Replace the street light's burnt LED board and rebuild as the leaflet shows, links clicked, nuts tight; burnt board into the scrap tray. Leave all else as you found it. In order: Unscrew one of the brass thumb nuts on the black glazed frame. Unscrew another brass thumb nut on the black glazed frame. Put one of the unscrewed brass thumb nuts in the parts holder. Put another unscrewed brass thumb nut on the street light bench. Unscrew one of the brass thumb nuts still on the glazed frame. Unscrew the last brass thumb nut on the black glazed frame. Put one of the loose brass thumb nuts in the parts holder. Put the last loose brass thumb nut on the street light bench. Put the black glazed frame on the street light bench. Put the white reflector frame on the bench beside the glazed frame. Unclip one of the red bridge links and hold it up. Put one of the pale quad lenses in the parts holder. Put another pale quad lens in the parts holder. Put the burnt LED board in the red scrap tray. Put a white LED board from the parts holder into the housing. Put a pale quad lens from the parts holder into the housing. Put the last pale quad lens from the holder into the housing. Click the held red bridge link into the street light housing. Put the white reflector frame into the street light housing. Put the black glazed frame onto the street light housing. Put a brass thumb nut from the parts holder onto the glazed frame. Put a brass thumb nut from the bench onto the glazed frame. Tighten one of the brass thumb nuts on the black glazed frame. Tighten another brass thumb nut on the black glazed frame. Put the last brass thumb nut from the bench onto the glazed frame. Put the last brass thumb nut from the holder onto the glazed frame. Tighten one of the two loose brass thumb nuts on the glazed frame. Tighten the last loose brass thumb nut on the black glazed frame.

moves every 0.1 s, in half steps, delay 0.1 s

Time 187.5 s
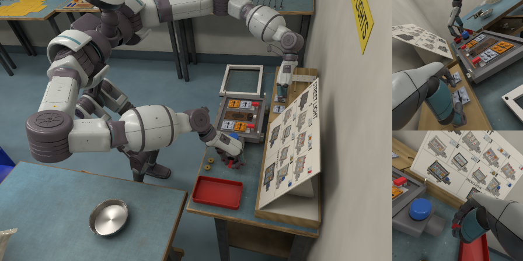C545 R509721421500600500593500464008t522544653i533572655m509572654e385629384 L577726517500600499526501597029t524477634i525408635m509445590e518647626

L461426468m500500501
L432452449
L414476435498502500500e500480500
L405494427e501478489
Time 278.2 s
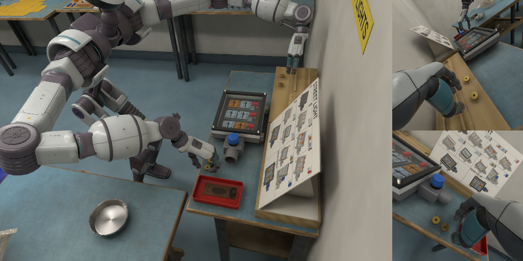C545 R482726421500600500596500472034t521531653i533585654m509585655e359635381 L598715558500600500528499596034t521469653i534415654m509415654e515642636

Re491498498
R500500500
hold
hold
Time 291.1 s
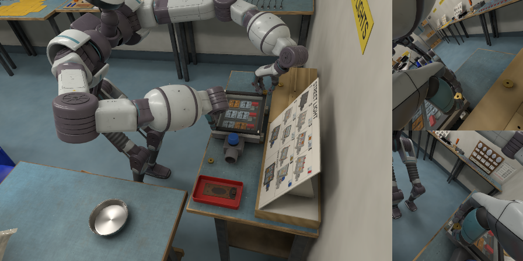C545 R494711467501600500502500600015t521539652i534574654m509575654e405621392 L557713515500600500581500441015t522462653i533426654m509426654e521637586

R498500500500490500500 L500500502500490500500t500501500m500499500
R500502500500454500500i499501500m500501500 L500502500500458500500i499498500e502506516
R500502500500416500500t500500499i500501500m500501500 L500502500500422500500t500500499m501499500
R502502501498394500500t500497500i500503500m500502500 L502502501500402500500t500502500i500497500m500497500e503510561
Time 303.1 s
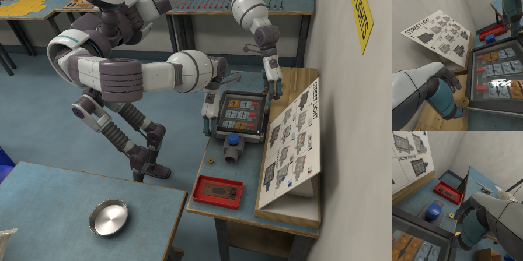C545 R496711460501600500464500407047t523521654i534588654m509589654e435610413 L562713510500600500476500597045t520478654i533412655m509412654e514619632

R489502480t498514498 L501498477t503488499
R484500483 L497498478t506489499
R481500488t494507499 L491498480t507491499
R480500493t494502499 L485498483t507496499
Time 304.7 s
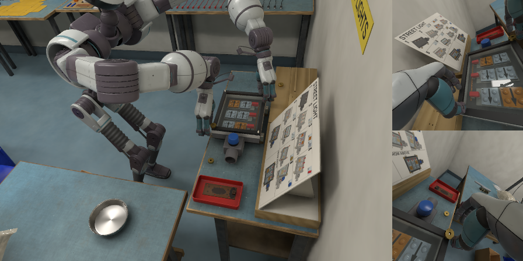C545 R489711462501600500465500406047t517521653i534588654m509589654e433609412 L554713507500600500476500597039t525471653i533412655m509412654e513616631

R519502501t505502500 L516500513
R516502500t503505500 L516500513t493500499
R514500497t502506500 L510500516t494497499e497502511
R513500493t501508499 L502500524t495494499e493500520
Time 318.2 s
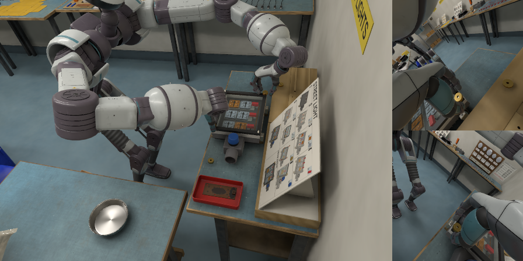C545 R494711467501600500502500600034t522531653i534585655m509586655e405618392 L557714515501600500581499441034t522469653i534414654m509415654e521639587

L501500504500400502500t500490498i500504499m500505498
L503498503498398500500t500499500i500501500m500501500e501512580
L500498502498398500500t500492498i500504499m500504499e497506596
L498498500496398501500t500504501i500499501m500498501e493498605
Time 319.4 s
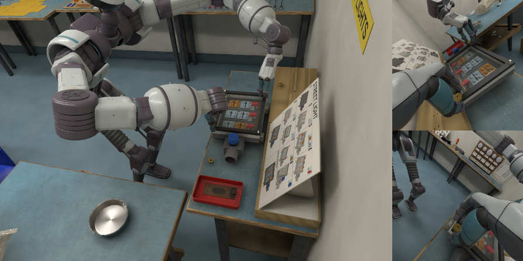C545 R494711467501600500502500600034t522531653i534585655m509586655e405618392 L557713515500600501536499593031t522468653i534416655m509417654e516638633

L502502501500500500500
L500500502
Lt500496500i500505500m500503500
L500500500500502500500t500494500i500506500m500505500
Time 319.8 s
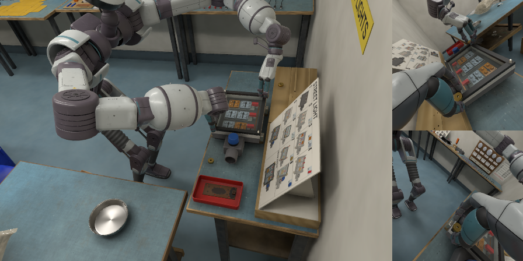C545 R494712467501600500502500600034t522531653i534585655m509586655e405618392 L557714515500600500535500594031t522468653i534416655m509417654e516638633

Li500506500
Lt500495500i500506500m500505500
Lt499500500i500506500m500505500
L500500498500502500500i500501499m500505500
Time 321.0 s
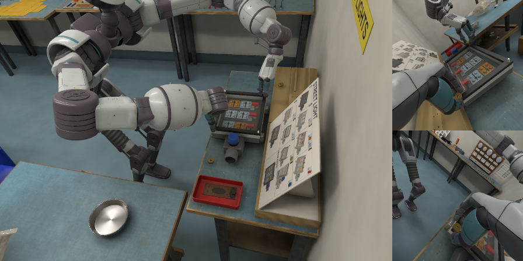C545 R494711467501600500502500600034t522531653i534585655m509586655e405618392 L557714515500600500539500592016t521461653i534425655m509424654e516639633

L500500498500588500500t503477492i498511496m500510496e523522412
L500500498502598500500
L498500499502600500500t497479493i498513496m500508497e520506388
L496500501504602501500
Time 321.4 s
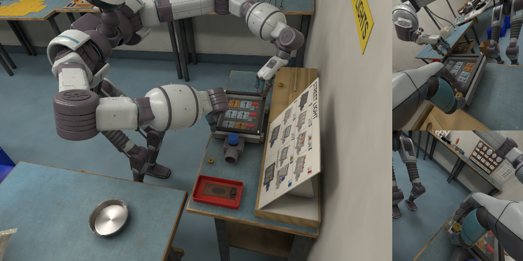C545 R494712467501600500502500600034t522531653i534585655m509586655e405618392 L558714514501600499585500552013t531459653i534424655m508428653e520642618

L497500503504602499500t489479493m500504498e508496393
L500500498504602499500t488480493i498510497m500507497e504488398
L501500496504602499500
L500500492504602499500t493481493i498508497m500511495e497476422
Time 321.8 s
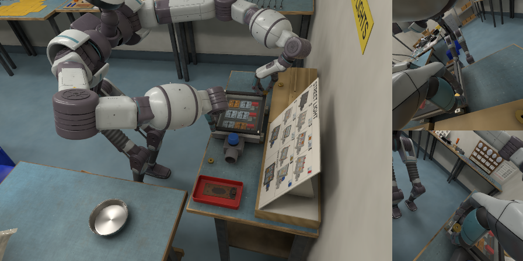C545 R494711467501600500501500600034t522531653i534585655m509586655e405618392 L558714516500600499599499483006t531455652i533432653m508424654e521642598

L498500490504580499500e496468443
L496498491503542497500
L496498491t489486495i498508497
L496498491500502500500
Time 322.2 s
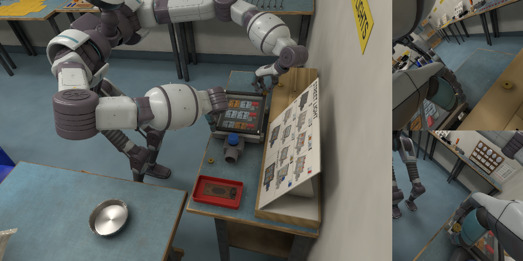C545 R494711467501600500502500600034t522531653i534585655m509586655e406618392 L558714516501600500581500442003t535452651i533432653m508425654e521638587

hold
hold
Lt493493498i500504499m500505498
Lt499500500i501500500m500501500
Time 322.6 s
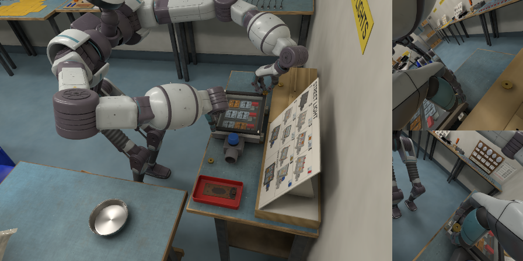C545 R494711467501600500502500600034t522531653i534585655m509586655e405618392 L558714516500600500581500442003t535452651i533432653m508425654e521638587

Lt500501500i500499500m500499500
hold
Lt498501500i499500500m500499500
Lt497501500i499501499m500499500
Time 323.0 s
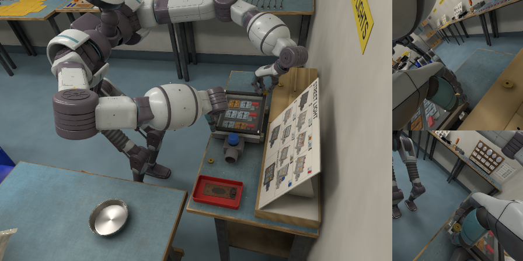C545 R494711467501600500502500600034t522531653i534585655m509586655e405618392 L557714515500600500581500441007t538454651i534428654m508423654e521638587

Lt496505500i499497499m500495500
Lt489513501i500489499m500491500
Lt485517502i500485500m501492500
Lt483516501i500485500
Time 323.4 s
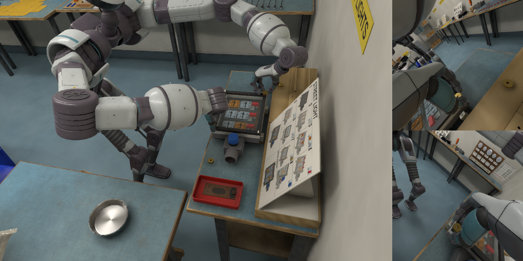C545 R494711467501600500502500600034t522531653i534585655m509586655e405618392 L557714515500600500581500441023t532462652i533422653m508417654e521638586

Lt488508500i500495501m501500500
Lt497500500i500501501
Lt502496500m500501500
hold
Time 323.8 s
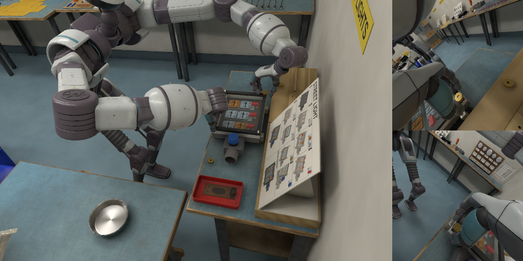C545 R494711467501600500502500600034t522531653i534585655m509586655e405618392 L557714515500600500581500441037t519472653i533413654m509415654e521638586

hold
hold
R500496500 L500496500
R500480500500498500500 L500478502500498500500
R500462498500488500500 L503460503500490500500
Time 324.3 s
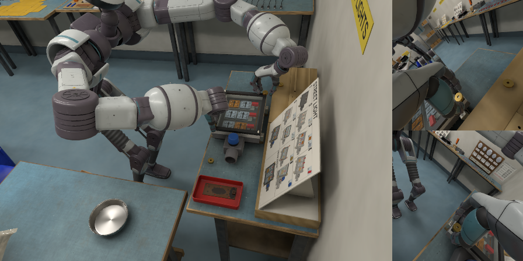C545 R494711467501600500501500600034t522531653i534585655m509586655e405618392 L557713515500600500581500441034t521469653i533415655m509415654e521637586

R499454494500456500500 L514450515500460500500e500480525
R497460488500424500500e554496526 L527456534500428500500e504488549
R497474480498402500500e573498537 L551472557500404500500e501498578
R497486472499390502500e579498542 L568490576498392500500e502510598
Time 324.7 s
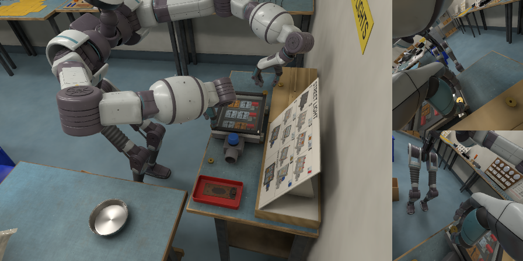C545 R493702464502600501464500593034t522531653i534585655m509586655e409617394 L561703519501600501596499474034t521469653i533415655m509415654e521634592

R495494464499386502500e575500545 L575500584498388500500e493512613
R494496458497386503500e563496540 L573504585498388500500e487512623
R490496453496386501500e548490535 L566512576498388500500e478508625
R488500451496386501500e531488525 L553530565498390500500e470514629
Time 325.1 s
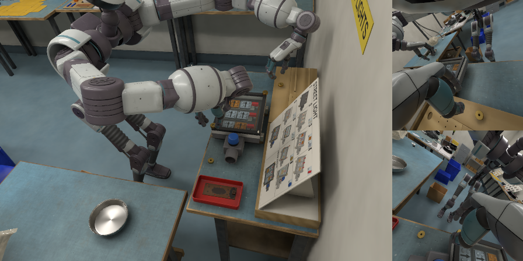C545 R492701456502600502407501538034t522531653i534585655m509586655e423617402 L576704535501600502586498551034t521469653i533415655m509415654e520636613

R490500451496386501500e517474518 L535550543498398499500e468516621
R490502451494386501500e505450519 L518566522498412499500e468518603
R488506453494386500500e488450509 L506562507495442497500e476516568
R490512459496386499500e473470492 L500546502495472497500
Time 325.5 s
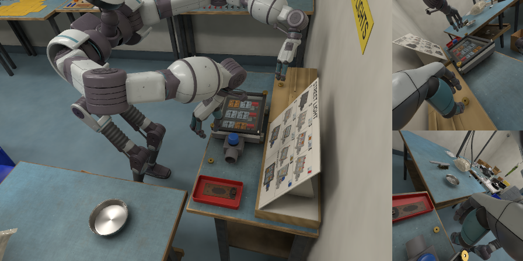C545 R490701446501600502409501458034t522531653i534585655m509586655e426611405 L583714543499600502534498594034t521469653i533415655m509415654e515638635

R491518465498386500500e460482479 L500524498498490499500
R493526471498386500500e450490471 L500510498
R496534483498386499500e438512460
R496540491497386497500e426522452
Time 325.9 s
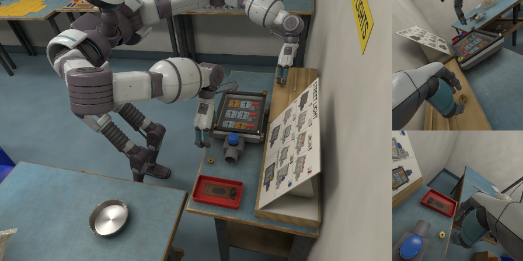C545 R488705440499600501459501409034t522531653i534585655m509586655e418607402 L583719543500600501527499596034t521469653i533415655m509415654e514640640

R495546495499386496500e413536448
R496548499501386498500e397542443
R496554499501386498500e390544447
R498554500503388495500e383546451
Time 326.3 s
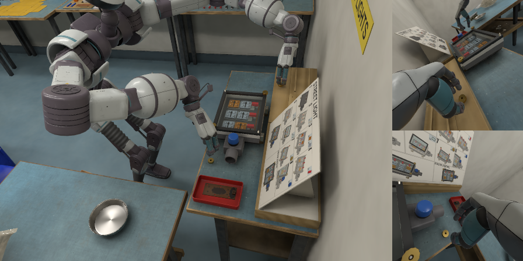C545 R488715438498600500548500412034t522531653i534585655m509586655e401613392 L583719543500600500527500596034t521469653i533415655m509415654e514640640

R497550503503394497500e382574455
R496546501503408497500e389590462
R498540499503440495500e423576474
R500530498503470495500e457552486
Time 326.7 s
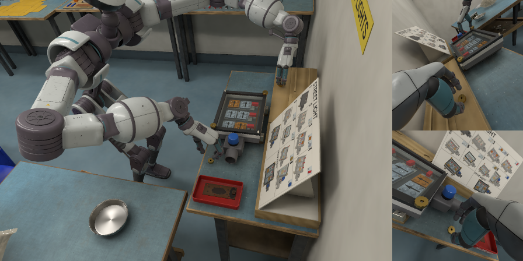C545 R488724439498600499591501459034t522531653i534585655m509586655e380626383 L582719543500600501527499596034t521469653i533415655m509415654e514641640

R500520502503488497500e480526495
Re491518498
hold
hold
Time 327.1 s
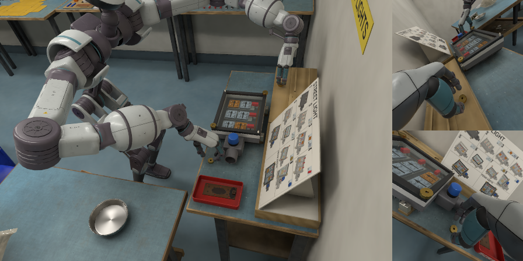C545 R488728438500600500596500472034t522531653i534585655m509586655e375633382 L583719543500600500527500596034t521469653i533415655m509415654e514640640

hold
hold
R503516497 L498516499
R505530497 L495530497
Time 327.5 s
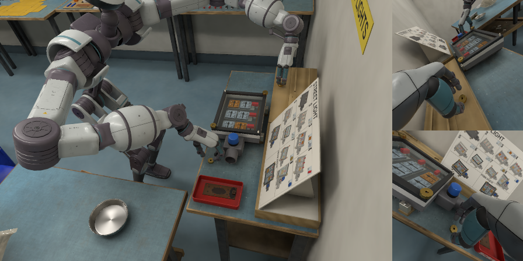C545 R488728438501600500596500472034t522531653i534585655m509586655e374633382 L583719543500600501527499596034t521469653i533415655m509415654e514640640

R505536497 L495536497
R502528500 L500528498
R500518498 L500516500
hold
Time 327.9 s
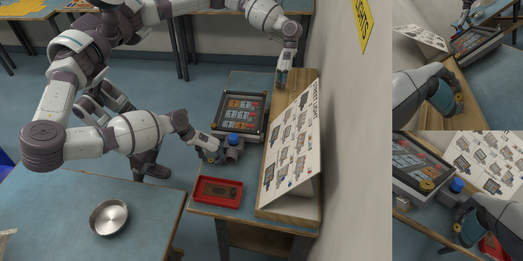C545 R489735438500600500596500472034t522531653i534585655m509585655e376636382 L582725542500600501527499596034t521469653i533415655m509415654e514643639

R500502500
hold
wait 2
Rt500502500i500497500m500496500 Lt500499500i501504500m500503500
Rt500504500i500495500m500495500 Lt500497500i501505500m500504500
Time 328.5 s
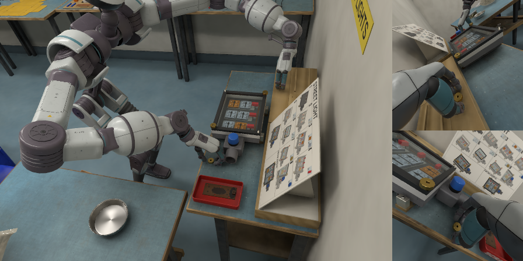C545 R488735437501600500596499472034t522531653i534585655m509585655e376636382 L582726542500600501527499596034t521469653i533415655m509415654e514644639

Rm500494500 Li500505500m500504500
Rt500503500i500495500m500494500 Lt500497500i500505500m500504500
Rt500503500i500495500m500494500 Lt500497500i500505500m500504500
Ri500495500m500494500 Li500505500m500504500
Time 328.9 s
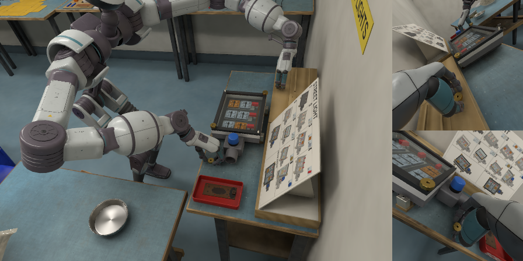C545 R488735438500600500596500472023t522535653i534579655m509578655e376636382 L582726543500600501527499596025t521466653i534421655m509420654e514644639

R500500500t500503500i500495500m500494499 Lt500497500i500506500m500504500
Rt499499500i500495500m500499499 Lt500497500i500506500m500504500
Rt500501500i499499500m500499499 Lt500500501i500506499m500505500
Rt500509498i499497499m500496498 Lt500498500i499502499m500501500
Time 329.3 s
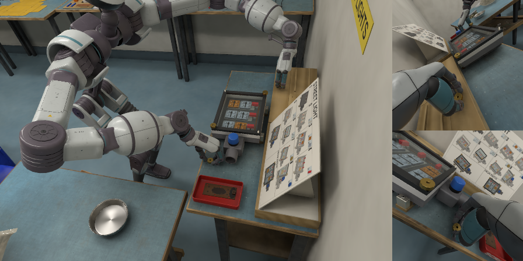C545 R488735438500600500596500472019t522535653i534574655m509574655e376636382 L582726542500600501527499596018t521464653i534427655m509424655e514644639

Rt501517495i498494497m499492497 Lt501489497i499505498m500503498
Rt501515496 Lt502479494i498507497m500506496
Rt501514496 Lt502478493i498509497m500508496
Ri499493498 Li498511496m499509496
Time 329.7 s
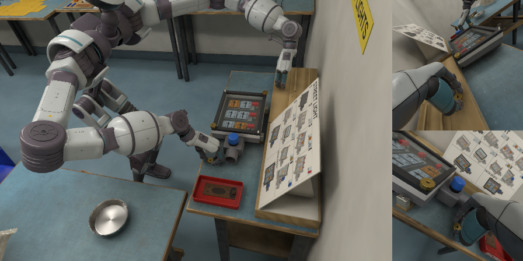C545 R488735438500600500596500472016t522538653i533575654m508573654e376636382 L582726542500600501527499596015t521462653i534427655m509425654e514644639

hold
hold
R500484500 L500484500500498500500
R500466500500498500500 L500464500500490500500
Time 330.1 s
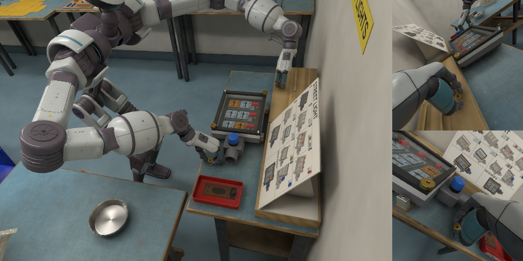C545 R488735438500600500596500472016t522538653i534575654m508573654e376636382 L582726542500600501527499596014t521461652i534428655m508425654e514644639

R500444500500494500500e484472500 L500436500500468500500e482456537
R498432500500492500500e480466501 L496424501500446500500e476436551
R499428502500492500500t500514496m500492497 L487426497500438498500
R498434500500490500500t500513497m500493498 L474444496500438498500
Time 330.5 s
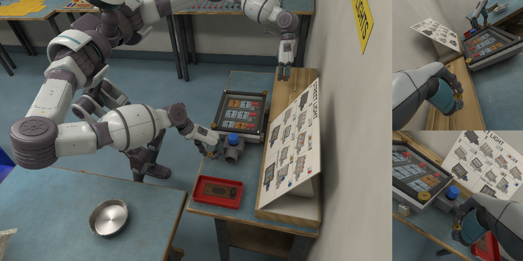C545 R488723438501600500597499476016t522538653i534574654m508573654e373631382 L582713542500600501500499600014t521461652i534428655m508425654e511636646

R502436500500490500500 L471452493498440500500
R506440500500492500500 L467462492498444500500e469432534
R513450503500492502500 L458478490500450500500
R520456505500490502500 L450492490502454500500
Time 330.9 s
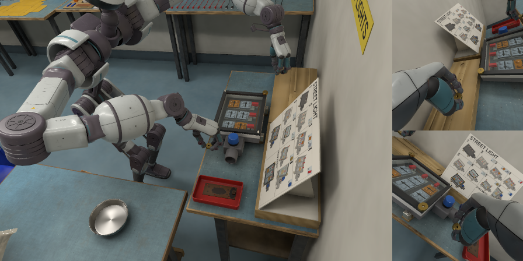C545 R489712438501600500598499482016t522538653i534574654m509573655e368627382 L576704541500600500463500593014t521461652i534428655m508425654e505623655

R522458507500490500500e514474505 L446500489500456500500e483470515
R523460509500492500500e516472506 L445498487500456500500e488500519
R534470512500492500500 L441500488500452500500e496524516
R551486516500490500500 L437500487500448500500e500522508
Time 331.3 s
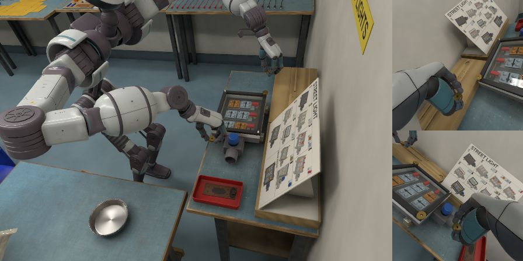C545 R493702439500600500599500489016t522538653i534574654m509573655e371622383 L563703538499600500432500574014t521461652i534428655m508425654e501616658

R560496518500490500500 L436500485500446500500e505512497
R564498519500490500500 L434500481500444500500e513496478
R571500521500490500500t501516495i499492497m500491496 L421500481502434500500e524486455
R582500525500488498500t500515496i499493498m500492497 L408498480502426500500e533476432
